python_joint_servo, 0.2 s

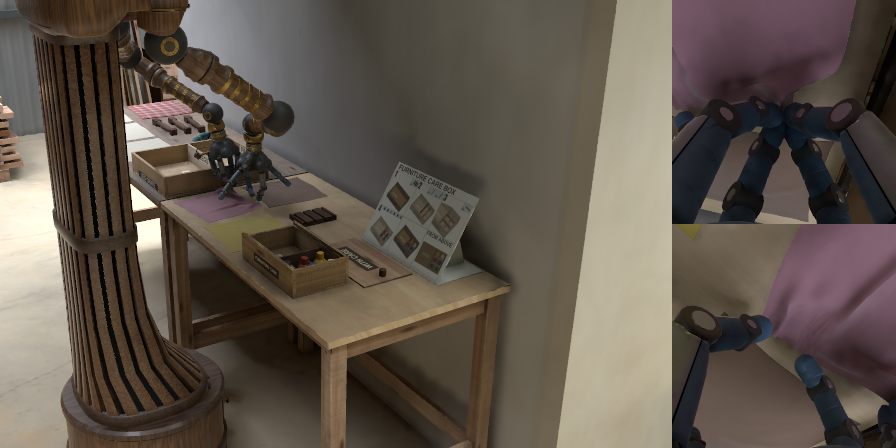R joints 11 54 -103 82 55 -75 -10, 547 112 894, 0 0 -100, 0 100 0, 36, tips 0 -28 179, 146 0 157, 0 28 179, -146 0 158. L joints 69 67 -130 110 50 -51 14, 517 261 904, 14 -20 -97, -70 67 -24, 1, tips 0 12 179, 13 -1 179, 1 -8 182, -10 1 181. Torso joints 599. Base. Camera -839 -2602 2045, 50 77 -39, 84 -54 1
right.servo_j([0.192, 0.946, -1.790, 1.429, 0.958, -1.312, -0.182])
right.gripper.move(0.036)
right.move_thumb(0.000, -0.028, 0.179)
right.move_index(0.146, 0.000, 0.157)
right.move_middle(0.000, 0.028, 0.179)
right.move_ring(-0.146, 0.000, 0.158)
left.servo_j([1.213, 1.169, -2.264, 1.918, 0.875, -0.889, 0.249])
left.gripper.move(0.001)
left.move_thumb(0.000, 0.012, 0.179)
left.move_index(0.013, -0.001, 0.179)
left.move_middle(0.001, -0.008, 0.182)
left.move_ring(-0.010, 0.001, 0.181)
torso.move(0.599)
base.move(0.000, 0.000, 0.000)

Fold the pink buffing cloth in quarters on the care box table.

right.servo_j([0.177, 0.947, -1.798, 1.410, 0.963, -1.293, -0.178])
right.move_index(0.146, 0.000, 0.158)
left.servo_j([1.213, 1.171, -2.263, 1.920, 0.876, -0.890, 0.250])
left.gripper.move(0.000)
left.move_thumb(0.000, 0.004, 0.174)
left.move_index(0.000, 0.000, 0.171)
left.move_middle(-0.001, 0.011, 0.171)
left.move_ring(0.008, 0.000, 0.170)
torso.move(0.598)
